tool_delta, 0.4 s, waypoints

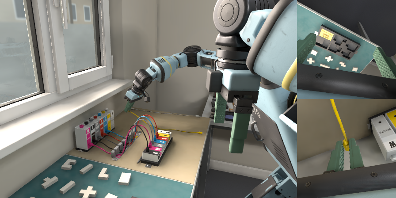R -112 429 1126, -43 89 17, -49 -7 -87, 12. L 152 186 381, -1 100 0, -7 0 -100, 110. Base. Camera 526, 0 31 95, 100 -1 0

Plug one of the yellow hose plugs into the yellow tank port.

R531593525487503489488 L500500500 B500500500
